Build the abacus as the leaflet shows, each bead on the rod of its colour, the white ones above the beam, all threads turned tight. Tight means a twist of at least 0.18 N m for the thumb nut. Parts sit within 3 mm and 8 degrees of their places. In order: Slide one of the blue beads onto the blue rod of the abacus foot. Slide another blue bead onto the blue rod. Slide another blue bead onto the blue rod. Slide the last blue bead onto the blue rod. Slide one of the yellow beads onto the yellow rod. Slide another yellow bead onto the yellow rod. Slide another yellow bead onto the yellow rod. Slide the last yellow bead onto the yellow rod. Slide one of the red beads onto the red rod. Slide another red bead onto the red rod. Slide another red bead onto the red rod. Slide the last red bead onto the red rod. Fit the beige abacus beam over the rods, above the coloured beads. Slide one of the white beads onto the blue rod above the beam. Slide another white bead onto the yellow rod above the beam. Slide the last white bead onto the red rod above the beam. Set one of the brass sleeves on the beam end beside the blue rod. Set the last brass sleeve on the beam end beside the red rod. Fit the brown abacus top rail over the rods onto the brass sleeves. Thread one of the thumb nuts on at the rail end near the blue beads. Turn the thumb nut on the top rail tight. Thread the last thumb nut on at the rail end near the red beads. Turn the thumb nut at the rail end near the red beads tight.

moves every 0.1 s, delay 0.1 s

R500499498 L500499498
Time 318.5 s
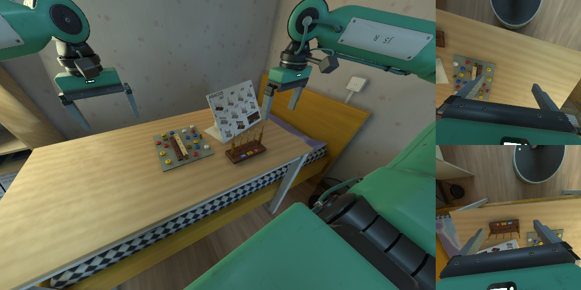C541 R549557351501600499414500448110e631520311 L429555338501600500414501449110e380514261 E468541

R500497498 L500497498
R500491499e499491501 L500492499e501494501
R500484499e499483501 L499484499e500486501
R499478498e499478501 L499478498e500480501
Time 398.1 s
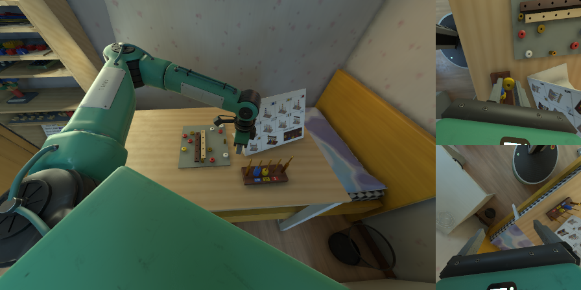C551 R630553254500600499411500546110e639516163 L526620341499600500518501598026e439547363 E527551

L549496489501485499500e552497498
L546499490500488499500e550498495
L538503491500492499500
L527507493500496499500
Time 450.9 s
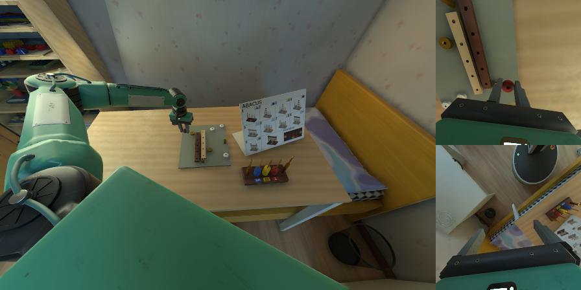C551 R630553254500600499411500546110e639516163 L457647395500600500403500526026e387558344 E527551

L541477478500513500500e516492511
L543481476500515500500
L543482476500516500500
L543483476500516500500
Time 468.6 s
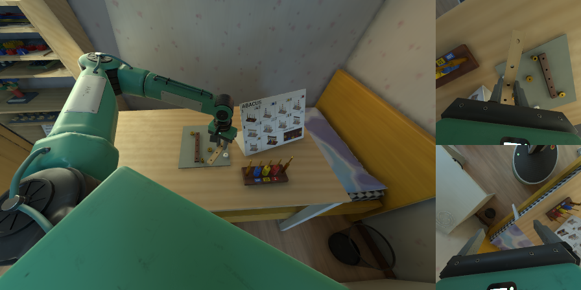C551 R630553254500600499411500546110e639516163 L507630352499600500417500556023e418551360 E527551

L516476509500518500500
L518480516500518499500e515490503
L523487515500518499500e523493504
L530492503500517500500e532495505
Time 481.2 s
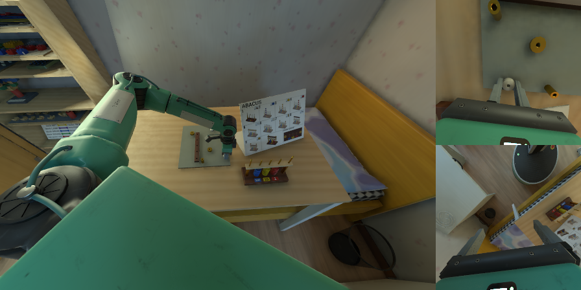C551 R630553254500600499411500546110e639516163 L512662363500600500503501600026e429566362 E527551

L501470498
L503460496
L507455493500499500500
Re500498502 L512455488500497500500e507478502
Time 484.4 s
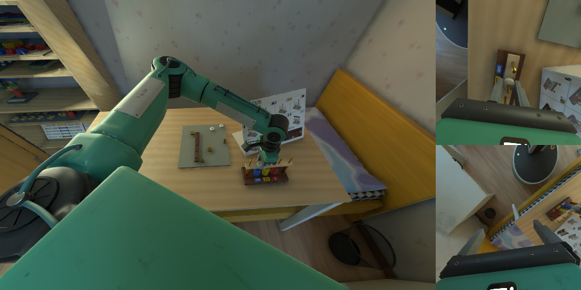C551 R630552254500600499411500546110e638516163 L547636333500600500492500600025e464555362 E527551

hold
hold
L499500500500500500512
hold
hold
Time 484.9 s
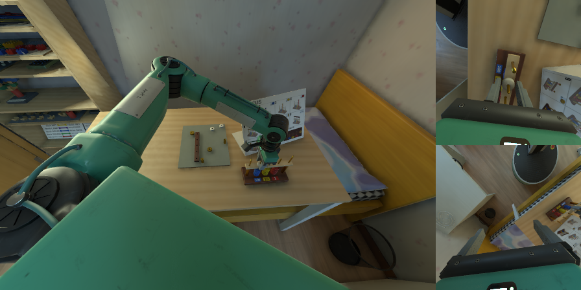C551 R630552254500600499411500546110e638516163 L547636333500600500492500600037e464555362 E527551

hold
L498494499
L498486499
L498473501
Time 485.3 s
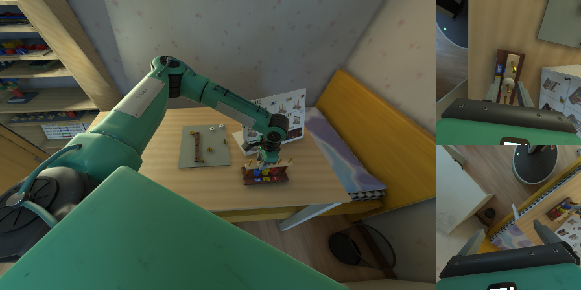C551 R630552254500600499411500546110e638516163 L547635333500600500492500600037e463555362 E527551

L496459504
L489459513500499500500e482476501
L478475528e470485502
L469490540500497500500e462496502
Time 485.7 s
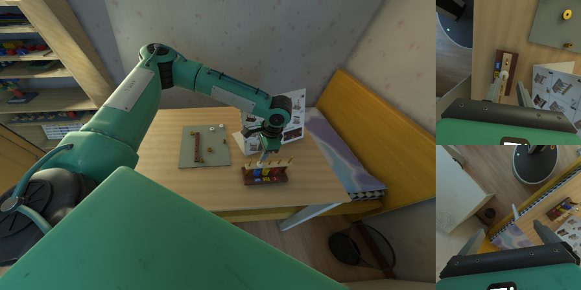C551 R630553254500600499411500546110e638516163 L544620337500600500492500600037e459548363 E527551

L465499543500496500500e459501501
L463503541500495500500e461502499
L460507538500495500500
L459512535500495500500
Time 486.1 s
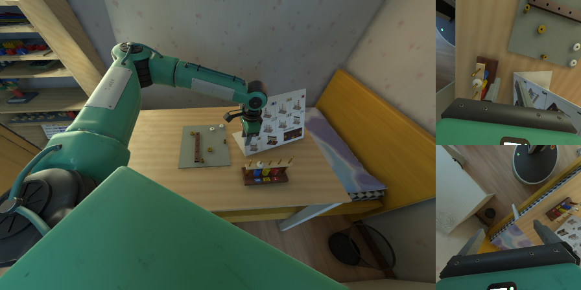C551 R630553254500600499411500546110e639516163 L529620356500600500485500599037e441546363 E527551

L459517533500495500500
L461519534500495500500e469508494
L465521537500495501500
L468521539501495501500
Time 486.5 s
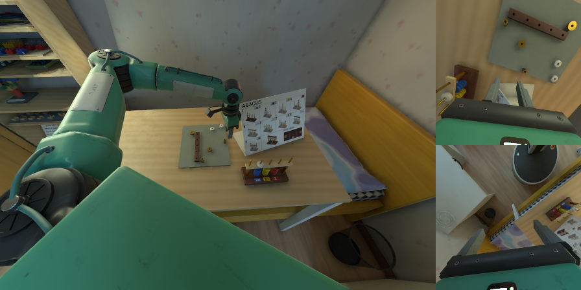C551 R630552254500600499411500546110e639516163 L513627372500600499478501598037e424550361 E527551

L471521541501495500500
L473521542500495500500
L474522543500495500500e497509500
L478523543501495500500
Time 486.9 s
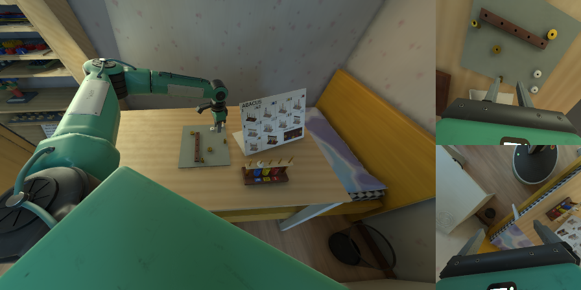C551 R630552254500600499411500546110e639516163 L500637390500600499471501596037e417555359 E527551

L482524541501496500500
L488523535501497500500
L494520527
L498516519
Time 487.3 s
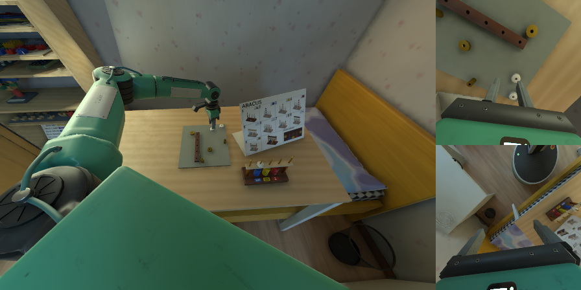C551 R630553254500600499411500546110e639516163 L494648407500600499465500594037e420561360 E527551

L500511511
L501505505
hold
hold
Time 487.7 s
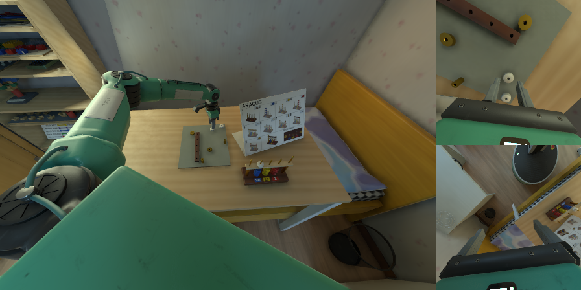C551 R630553254500600499411500546110e639516163 L494653412500600500465500594037e423565360 E527551

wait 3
L500500499
hold
L500499499
hold
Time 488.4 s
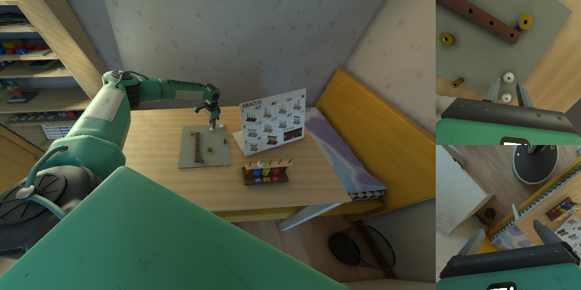C551 R630553254500600499411500546110e639516163 L494653412500600500465500594037e424565361 E527551

hold
L499504499
L498509499
L498514500
L499515500e507506501
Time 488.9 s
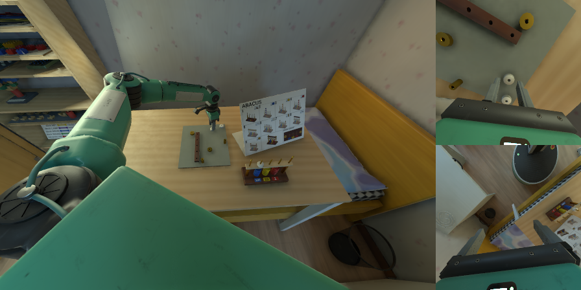C551 R630553254500600499411500546110e639516163 L493656412500600500465500594037e424566361 E527551

L499512499
L499507499
L499504499
hold
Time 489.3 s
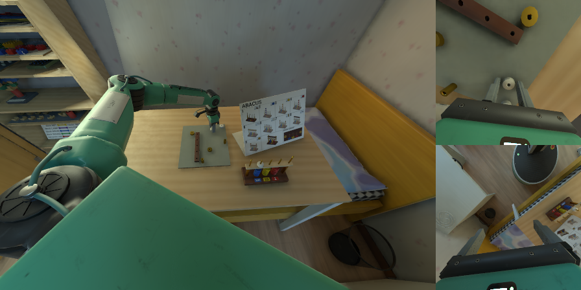C551 R630553254500600499411500546110e639516163 L493661412500600500465500594037e425568361 E527551

hold
L499499500500500500463
hold
hold
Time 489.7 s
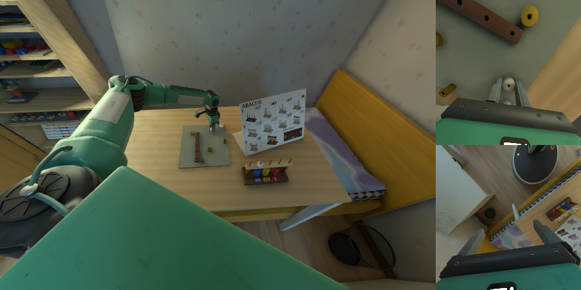C551 R630553254500600499411500546110e639516163 L493661412500600500465500594027e426568361 E527551

hold
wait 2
L499492499
L500482498
L501468495
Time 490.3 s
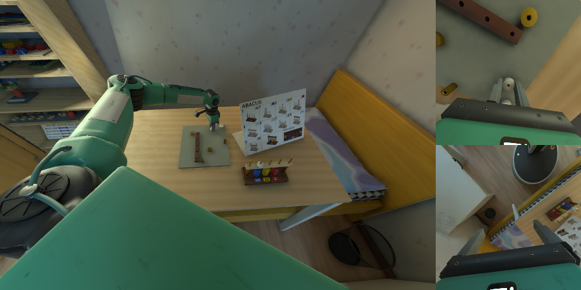C551 R630553254500600499411500546110e639516163 L493659412500600500465500594027e425568360 E527551

L503459488e491478499
L507461475500501500500
L511468463499503500500
L515475456499504500500
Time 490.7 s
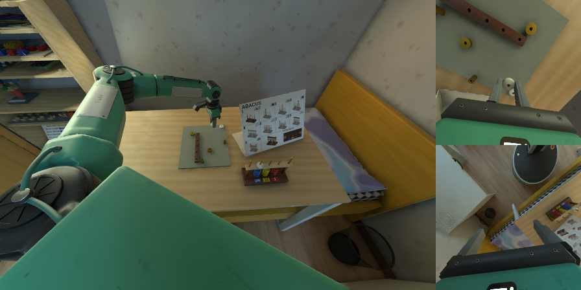C551 R630554254500600499411500546110e639517163 L496644404500600500467500594027e420560360 E527551

L517478455500504500500
L519480454500504500500
Re499498502 L520480455499504500500e506489502
L522479457499505500500e511488503
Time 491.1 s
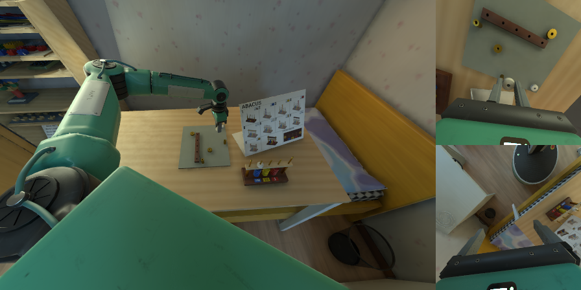C551 R630554254500600499411500546110e639517163 L504635384500600501472499596027e418556359 E527551

L526479459499505500500e516489504
L531480462499504500500e524491506
L535480467500504500500e531492507
L540482474500504500500e538492507
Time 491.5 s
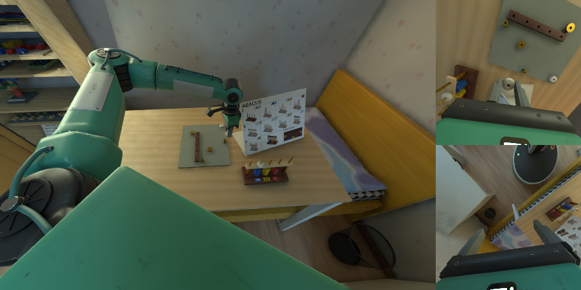C551 R630553254500600499411500546110e639516163 L516625367500600500479500598027e424550361 E527551

L544486479500504500500e544494506
L545488478500504499500e545495504
L543491473500505499500e544497502
L540495468500505499500e544500500
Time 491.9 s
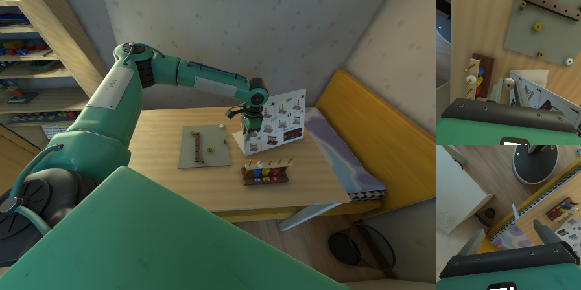C551 R630553254500600499411500546110e639516163 L535619357500600500485500599027e442547363 E527551

L537497464500504500500e544500498
L533498464500503500500e541498496
L528499467500503499500
L521503473
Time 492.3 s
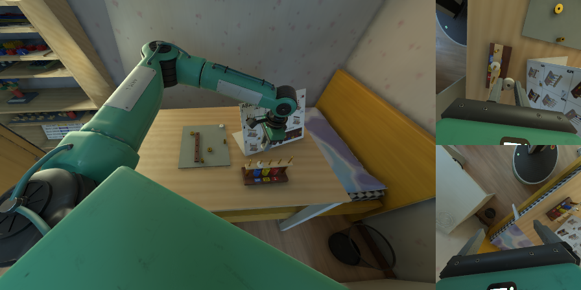C551 R630553254500600499411500546110e638516163 L551618342499600500491500600027e461546362 E527551

L515508479
L509508487
L504507493
hold
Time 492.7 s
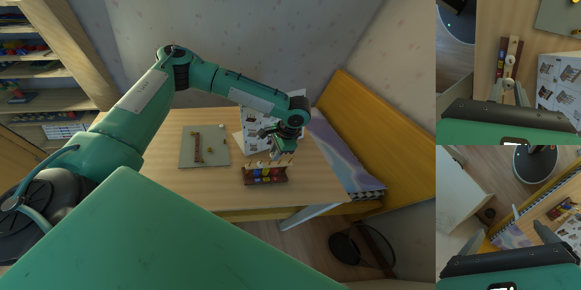C551 R630553254500600499411500546110e638516163 L558621334500600500492500600027e470548361 E527551

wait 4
L498499500
hold
hold
hold
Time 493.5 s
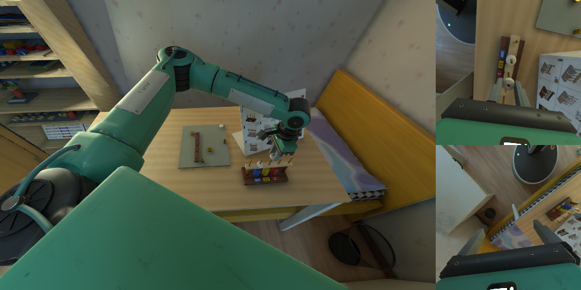C551 R630553254500600499411500546110e638516163 L558622334500600500492500600027e471548360 E527551

L498504500
L498509500
L498511500
L499511500
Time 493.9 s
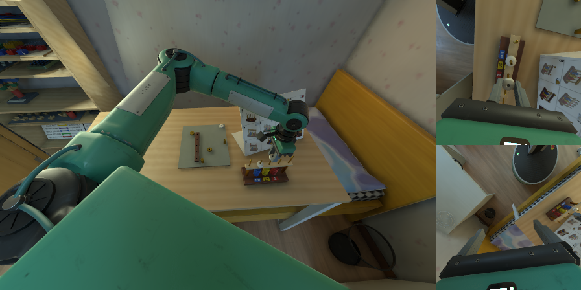C551 R630553254500600499411500546110e638516163 L558625334500600500492500600027e471550361 E527551

L499510500
L499510499
L498516499e502507500
L498520500e505510499
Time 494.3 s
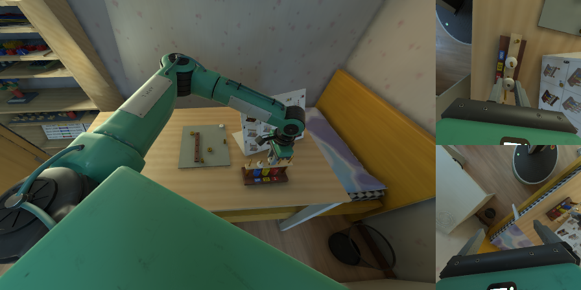C551 R630553254500600499411500546110e638516163 L558630334500600500492500600027e471553361 E527551

L498516500e504510499
L498509499e502507500
Le502502499
L499500500
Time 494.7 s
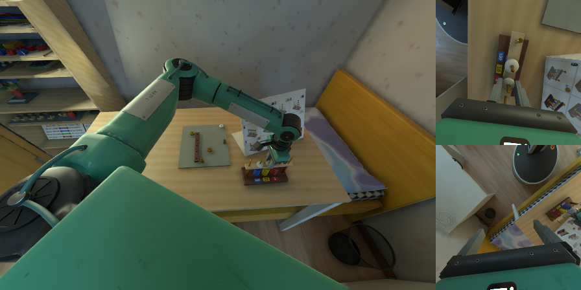C551 R630553254500600499411500546110e638516163 L557637334500600500492500600027e472556360 E527551

hold
hold
L498500499500500500510
hold
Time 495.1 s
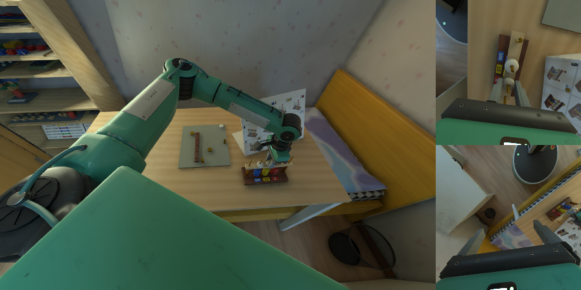C551 R630553254500600499411500546110e638516163 L558636334500600500492500600027e472556360 E527551

hold
L499499500
L499497500
L499491500
L499482500
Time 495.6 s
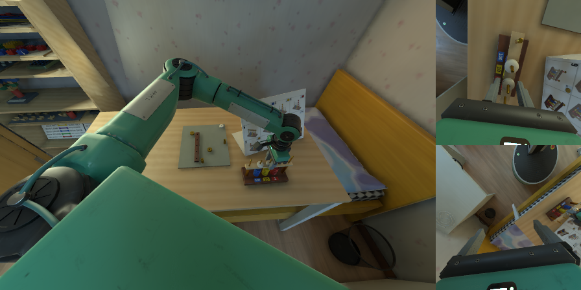C551 R630553254500600499411500546110e638516163 L557636334500600500492500600037e472556360 E527551

L498469501
L495460505
L486466519500499500500e481482503
L478479532500498500500e473487504
